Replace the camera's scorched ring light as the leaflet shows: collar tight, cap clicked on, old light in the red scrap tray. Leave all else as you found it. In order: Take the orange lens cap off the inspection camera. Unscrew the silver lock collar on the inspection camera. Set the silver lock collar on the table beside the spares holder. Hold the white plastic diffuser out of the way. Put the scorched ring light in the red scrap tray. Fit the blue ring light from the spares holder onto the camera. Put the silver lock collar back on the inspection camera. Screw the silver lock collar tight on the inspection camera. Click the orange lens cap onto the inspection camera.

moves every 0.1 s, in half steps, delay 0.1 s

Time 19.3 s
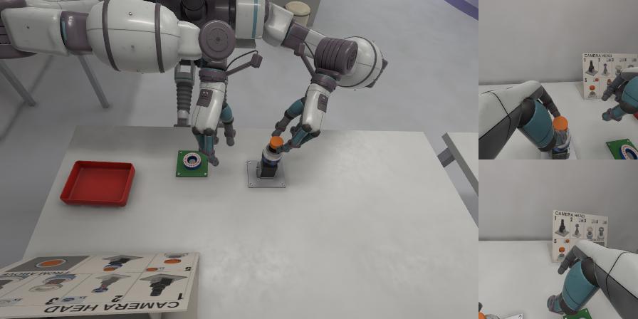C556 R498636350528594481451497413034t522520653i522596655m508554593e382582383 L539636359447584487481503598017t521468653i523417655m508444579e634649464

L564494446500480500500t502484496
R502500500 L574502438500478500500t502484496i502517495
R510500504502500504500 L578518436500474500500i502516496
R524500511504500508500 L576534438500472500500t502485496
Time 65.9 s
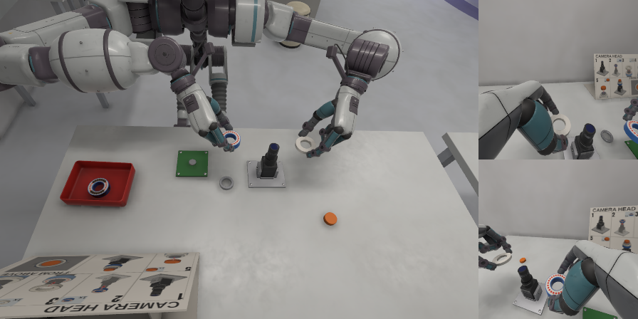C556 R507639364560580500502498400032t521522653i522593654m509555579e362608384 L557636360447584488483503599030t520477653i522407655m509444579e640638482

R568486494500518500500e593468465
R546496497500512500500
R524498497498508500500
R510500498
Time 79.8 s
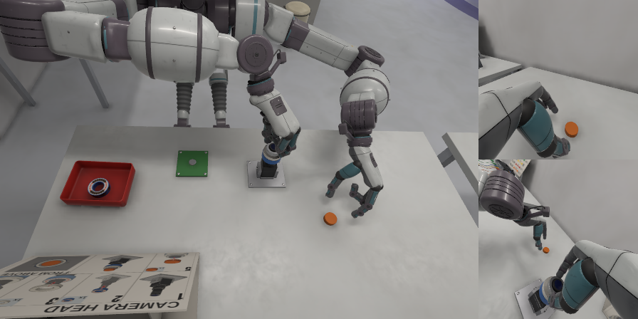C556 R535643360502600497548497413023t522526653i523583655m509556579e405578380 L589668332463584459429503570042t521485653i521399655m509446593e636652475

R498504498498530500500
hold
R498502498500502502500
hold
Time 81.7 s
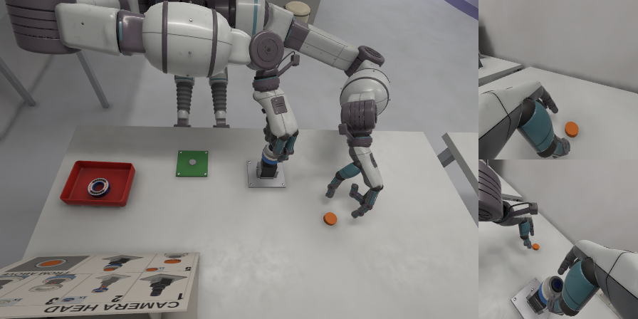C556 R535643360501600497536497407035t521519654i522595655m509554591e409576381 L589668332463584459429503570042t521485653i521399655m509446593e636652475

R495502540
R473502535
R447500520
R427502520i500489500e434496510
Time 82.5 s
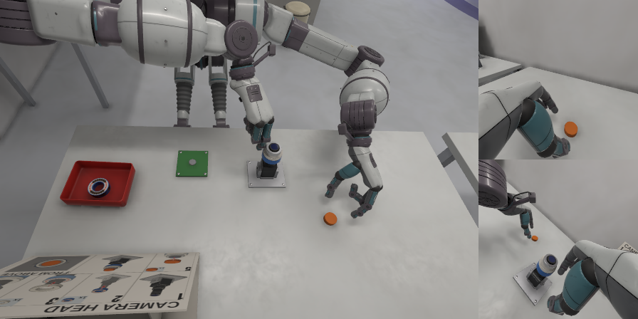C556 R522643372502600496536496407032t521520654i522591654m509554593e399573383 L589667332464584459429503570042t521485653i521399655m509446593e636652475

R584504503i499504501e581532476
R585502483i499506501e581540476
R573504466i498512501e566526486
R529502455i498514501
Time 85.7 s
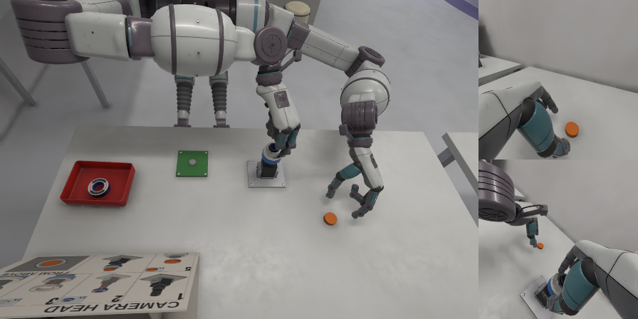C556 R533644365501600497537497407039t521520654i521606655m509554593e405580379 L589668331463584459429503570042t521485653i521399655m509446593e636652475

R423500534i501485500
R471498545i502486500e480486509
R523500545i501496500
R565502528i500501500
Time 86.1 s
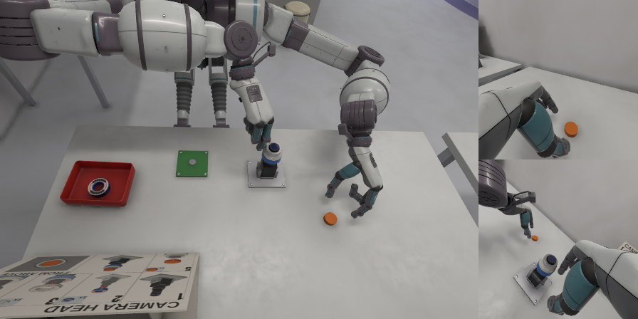C556 R522644372502600496536496407033t521520654i522593655m509554593e399578381 L589668332464584459429503570042t521485653i521399655m509446593e636652475

R584504505i499503500
R585502483i499506500
R573502468i498513501
R527502455i498514501
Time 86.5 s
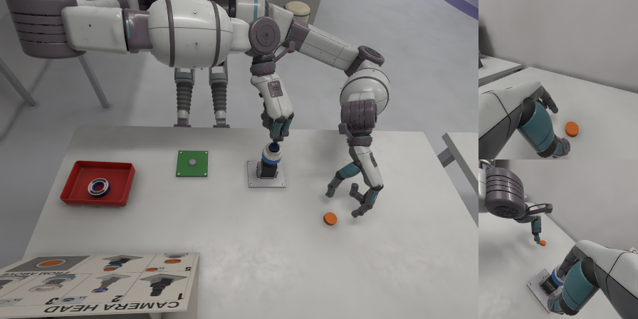C556 R538644373501600497536497407032t521520654i522590654m509554593e415579379 L589668332464584459429503570042t521485653i521399655m509446593e636652475

R479502455i500504500
R435498472i500499500e432502502
R416498495e416500505
R411498515i500493500e414494511
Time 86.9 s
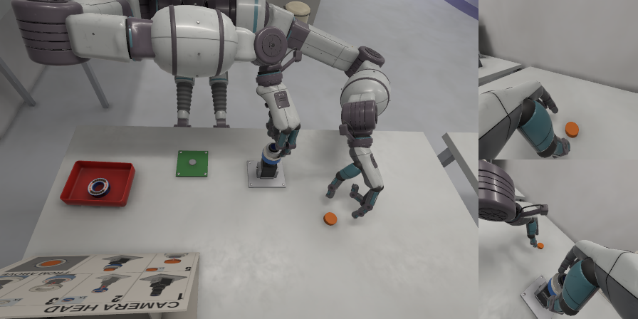C556 R533644365501600497537497407040t521520654i521606655m509554593e405580379 L589668331463584459429503570042t521485653i521399655m509446593e636652475

R425498534i501485500
R471498545i502486500
R523500545i500497500
R565504528i500501500
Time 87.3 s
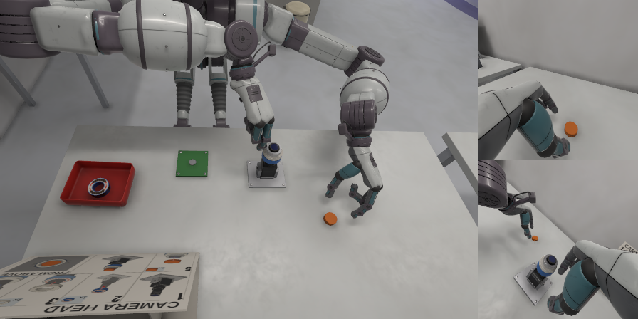C556 R522644372502600496536496407033t521520654i522593655m509554593e399579381 L589667332464584459429503570042t521485653i521399655m509446593e636652475

R584504505i500503500
R585502485i499507500
R573502468i498513501
R527502455i498514501
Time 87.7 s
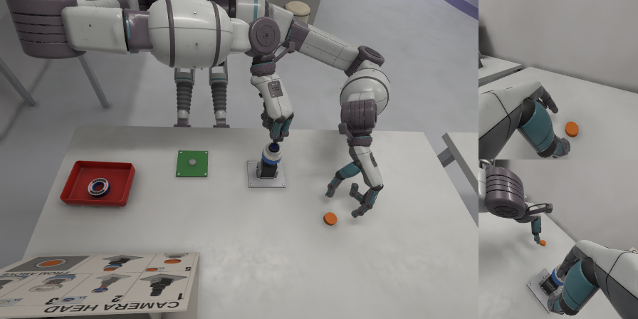C556 R538644373501600497536497407032t521520654i522591654m509554593e415579379 L589668332464584459429503570042t521485653i521399655m509446593e636653475

R477500453i500503500
R435498472i500499500e432502502
R416498495i500497500e416496507
R413500517i500493500
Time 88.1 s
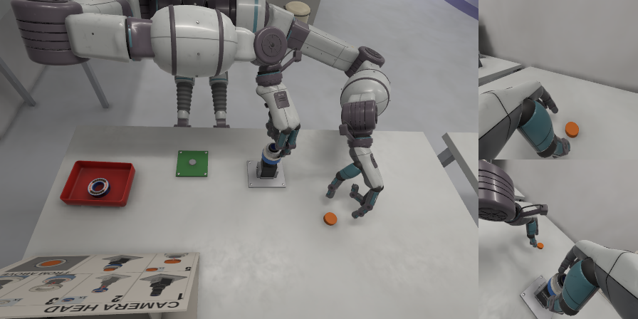C556 R533644365501600497537497407040t521520654i521606655m509554593e405580379 L589668331463584459429503570042t521485653i521399655m509446593e636653475

R425500534i501485500
R471498545i502486500
R521500545i500496500
R565502528i500501500
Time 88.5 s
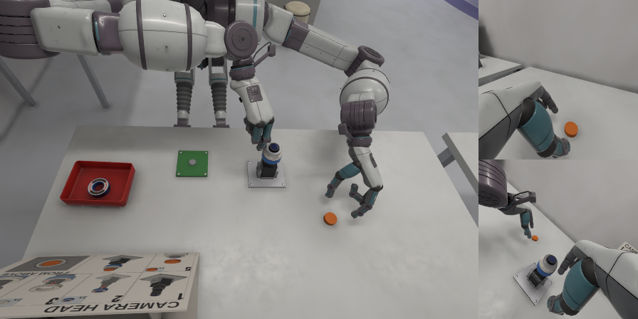C556 R521644371502600496536496407033t521520654i522594655m509554593e396579381 L589668332463584459429503570042t521485653i521399655m509446593e636653475

R580504506i500503500
R554502496i499506500
R520502493i499512501
R500502494i498514501
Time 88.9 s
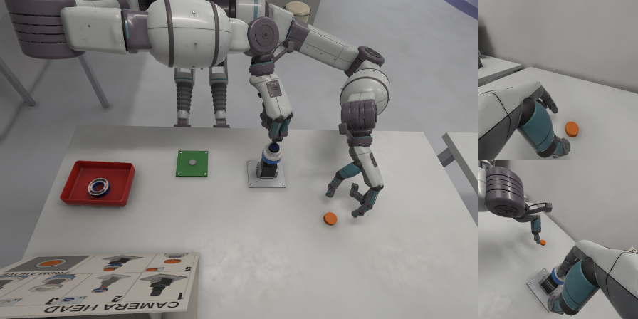C556 R535644374501600497536497407029t521520654i523586654m509554593e410578380 L590668332463584459429503570042t521485653i521399655m509446593e636653475

Ri498515501
Ri497516501
Ri497517501
Ri497518501
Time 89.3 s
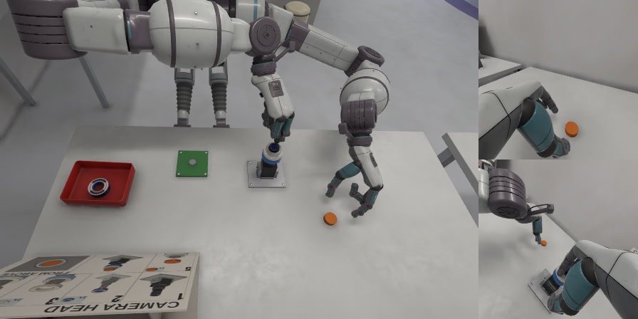C556 R535644375501600497537497407031t521520654i523589654m509554593e410579379 L589668332463584459429503570042t521485653i521399655m509446593e636653475

Ri497518500
Ri496518500
R504502484
R533502471i494515499e534498499
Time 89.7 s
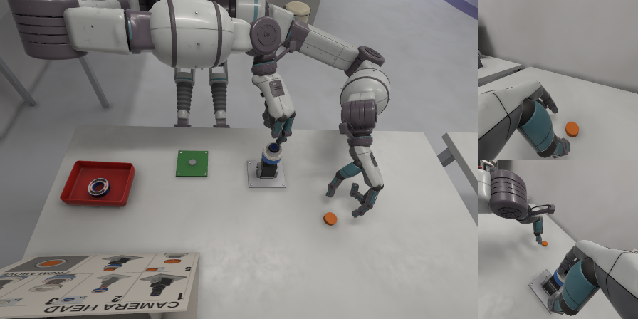C556 R535644375501600497538497408034t521520654i523596655m509554593e411579379 L590668332463584459429503570042t521485653i521399655m509446593e636653475

R539502459e536498499
R509500452i497504499
R465500459i501491500
R429498476i502487501
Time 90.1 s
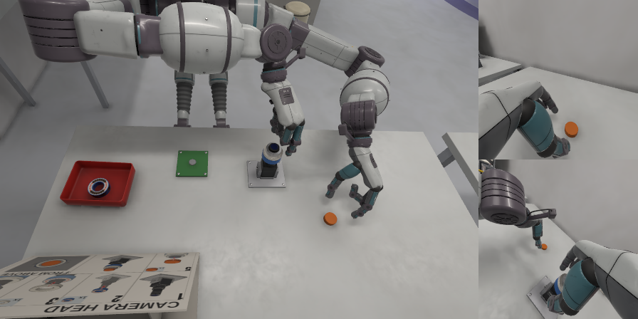C556 R539644367501600497537497407041t521520654i520609654m509554593e412579379 L589668331463584459429503570042t521485653i521399655m509446593e636652475

R416500498
R422500512i501490500
R441500530i501486500
R472498553i501491499
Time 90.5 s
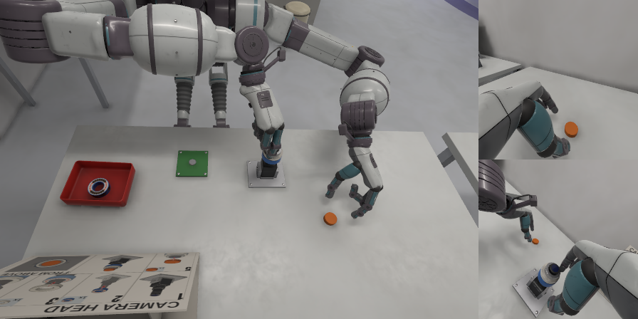C556 R525644366502600497536496407037t521520654i521601655m509554593e400580380 L589668331463584459429503570042t521485653i521399655m509446593e636652475

R504500554i500499500e514484504
R537502527i500502500e542486499
R556502502e556496494
R558502496e560500494
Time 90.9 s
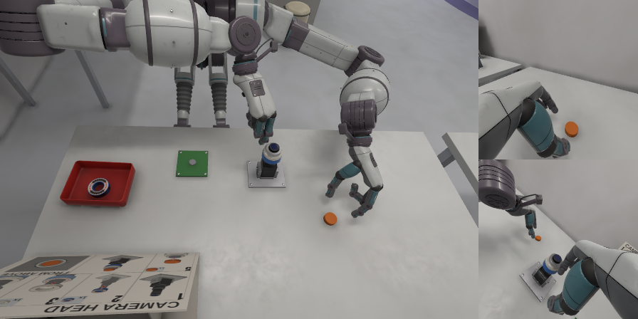C556 R524644374502600496536496407034t521520654i522594655m509554593e400578381 L589668332463584459429503570042t521485653i521399655m509446593e636652475

R560500498i499508501e558498496
R564502490i499512501e562498498
R557502472i498515501
R530502447i498513500
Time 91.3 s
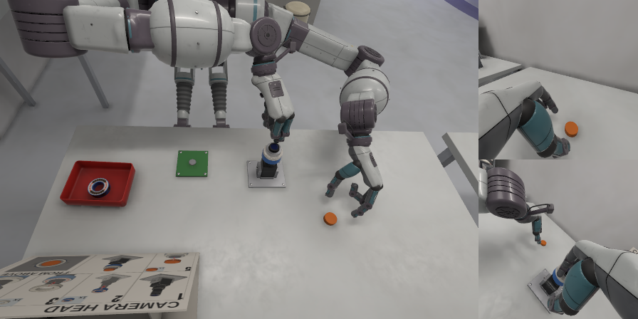C556 R536644374501600497536497407031t521520654i522589654m509554593e413578380 L589668332464584459429503570042t521485653i521399655m509446593e636652475

R496500444i500501500
R463500473i500497500
R444500500
R442498504i500497500
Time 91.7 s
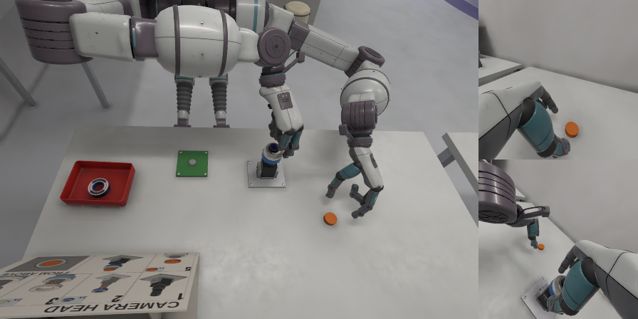C556 R536644365501600497537497407037t521520654i522600655m509554593e409580379 L589668331463584459429503570042t521485653i521399655m509446593e636652475

R438500500
R430500508i498484500
R439500528i500481500
R468498553i501486499e478484509
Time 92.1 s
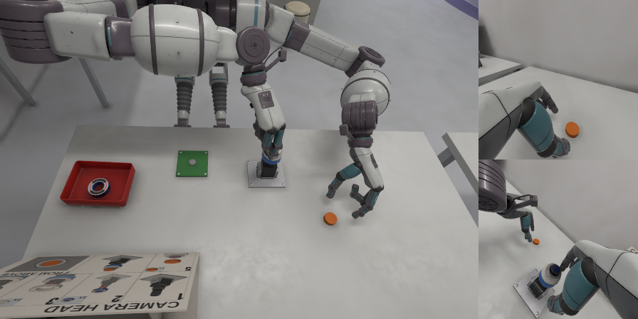C556 R524645366501600497537496407035t521520654i521597655m509554593e397580380 L589668331463584459429503570042t521485653i521399655m509446593e636652475

R506500554i500499500
R539500527i500504500
R556502502i499505500
R556502496i500503500
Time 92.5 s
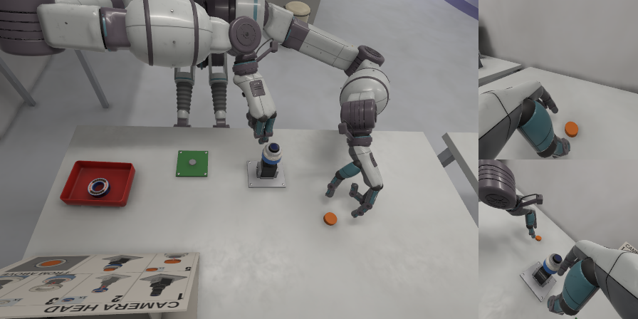C556 R526644374501600496536496407033t521520654i522592655m509554593e403578380 L589668332463584459429503570042t521485653i521399655m509446593e636652475

R558500498i499508501
R564504490i498513501
R559506472i498515502
R532506447i499513501
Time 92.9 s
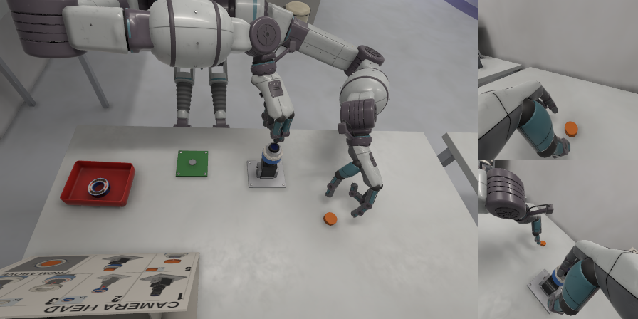C556 R538644373501600497536497407033t521520654i521594655m509554593e415579379 L589668332464584459429503570042t521485653i521399655m509446593e636652475

R496500436i500501500e486512496
R464498445i500496500e456506499
R455498465
R471500483
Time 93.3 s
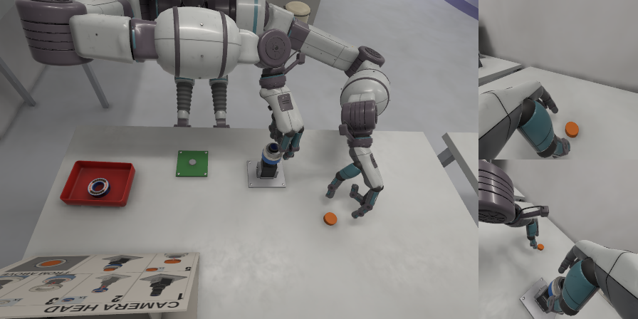C556 R536645362501600497536497407035t521520654i521597655m509554593e409580379 L589668331463584459429503570042t521485653i521399655m509446593e636652475

hold
R502502500
hold
Rt500503500i501495500 Lt500498500i500503500
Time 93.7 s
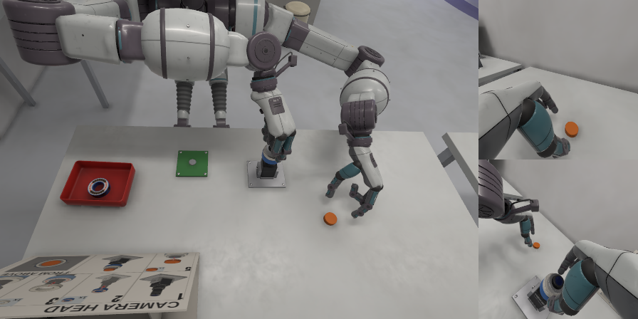C556 R534645361501600497536497407035t521520654i521596655m509554593e408581379 L589668332463584459429503570042t521485653i521399655m509446593e636652475

Rt500505500i501493500 Lt500495500i500505500
Ri501493500
Rt500505500i501493500 Lt500496500i500505500
Rt500504500i500498500 Lt500496500
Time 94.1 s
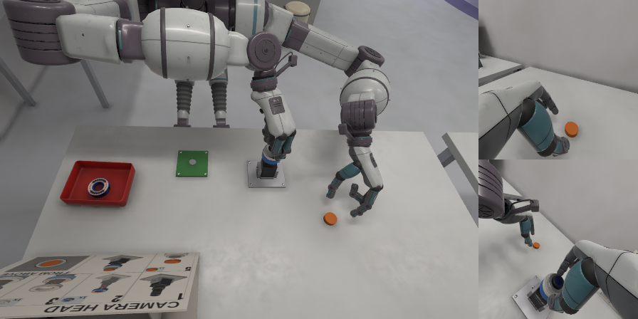C556 R534645361501600497536497407027t521524654i522590655m509554593e408581379 L589668332463584459429503570036t522481654i521403655m509446593e636652475

Rt500505499i500499499 Lt500495499i500506499m500500499
Rt500505499 Lt500501500i500501500m500500501
Rt500505500 Lt500499500m500500501
Rt500508499i501488498m500500499 Lt500501500i500499500m500500501
Rt502520495i504476494m500500497 Lt500499500
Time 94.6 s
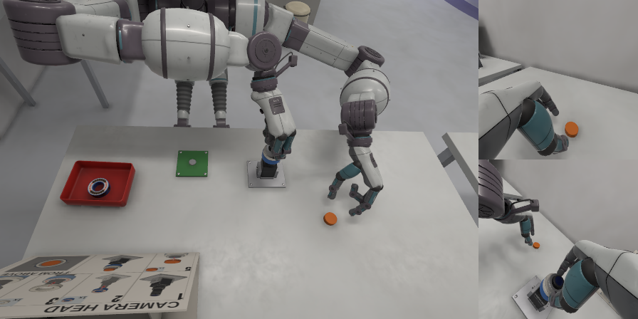C556 R534645361501600497536497407022t522530653i522589655m509554592e408581379 L589668332463584459429503570031t521478653i522407655m509446593e636652475

Rt503531490i506465489m500499496
Rt503531490i506466489m500500496
R500498502500506500500t503532490i506466489m500500496 L498502498
R502498502500518500500i505466489m500500496 L490508490
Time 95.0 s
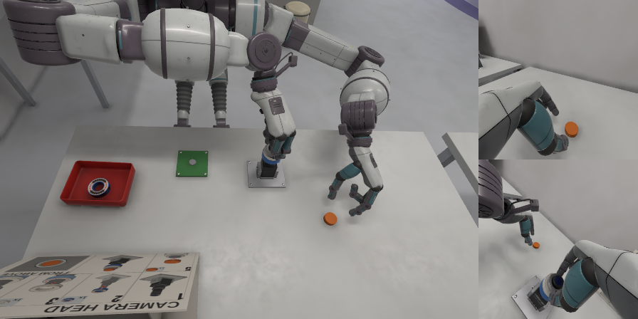C556 R534645361501600497535497406019t522531653i524588655m509554587e409581379 L589668331463584459429503570030t521477653i522407654m509446593e636653475

R502498502500534500500m500500496 L483520479
R502500502500550500500 L473534469
R500498500500560500500t506531490m500500496 L473540469
R500498500500566500500 L479536479
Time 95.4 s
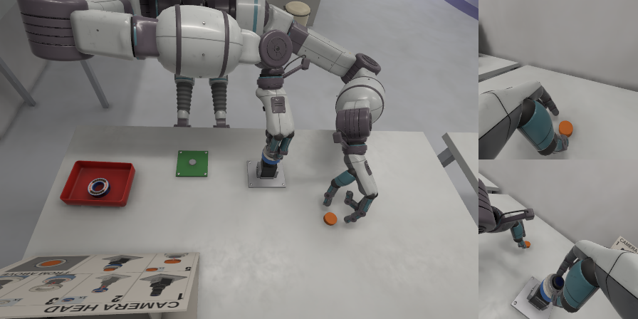C556 R534645361501600497510497401018t516531652i523587654m509554583e415578379 L585673327463584460429503570030t521477653i522407654m509446593e634658471

R498498502500562502500t512531490m500501497 L490526492e494510494
R498498504498554504500t515532490m500501498
R502498502498540502500
R508498500500522502500t516530491i505470490m500501498 L500506498
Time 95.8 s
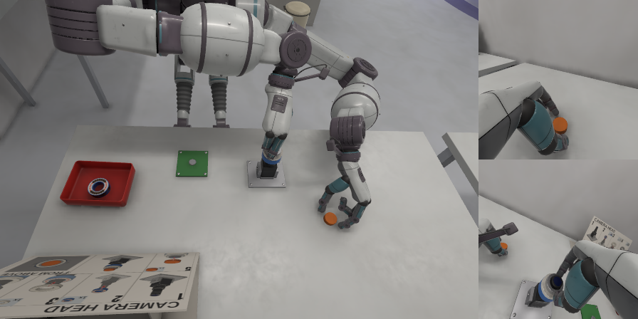C556 R533645361499600496468496405016t513533652i523584654m509555580e429576381 L583677325463584460429503570029t522476653i522407654m509446593e632661468

Lt499502500
Rt518530491 Lt498502500
hold
Rt512519496i502481495 Lt499499500i500502500
Rt502503500i500497500 Lt499496500i500504500
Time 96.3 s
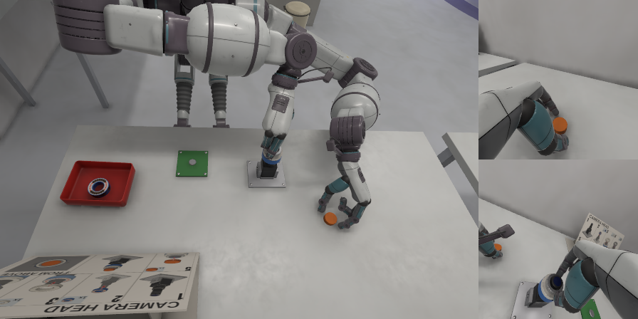C556 R533645361498600497466496406017t512533652i524585654m509556578e430575382 L583677325463584460429503570029t522476653i522407654m509446593e632661468

Rt500499500i500501500 Li500504500
Lt499496500i500504500
R504500500t501499500 Lt499496500i501504500
Ri500499500 Lt498496500i500504500
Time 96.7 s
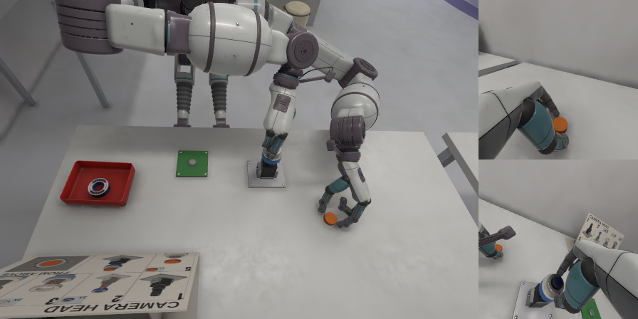C556 R534645361498600497465496406020t511531652i523588655m509556578e431575382 L583677325463584460429503570026t523475653i522411655m509446593e632661468

Rt501496500i500502500 Lt498495500i500504500
Rt506490501i499507500m500499506 Lt498495500i500504500
Rt509487501i499511499m500498509 Lt498494499i500504500
Rt508492501i499508500m500499511 Lt498494499i501504500
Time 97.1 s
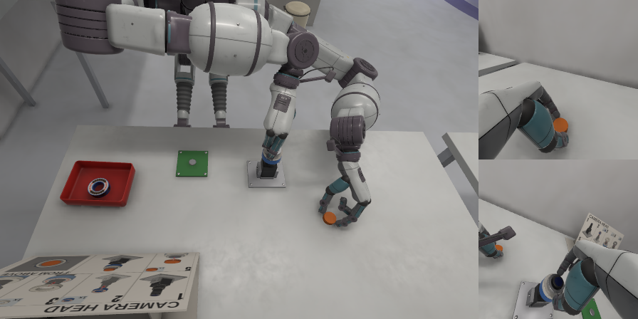C556 R534644361499600497465496406032t516522653i522595655m509554583e431575382 L583677325463584460429503570020t523472654i523416655m509446593e632661468

Ri499502500m499500508 Lt498499499i500499500
Rt502501500m499501505 Lt498495499i500504499m500500499
Ri500498500 Lt499491498i501508498m500501496
Ri500499500m500500502 Lt499487498i502512498
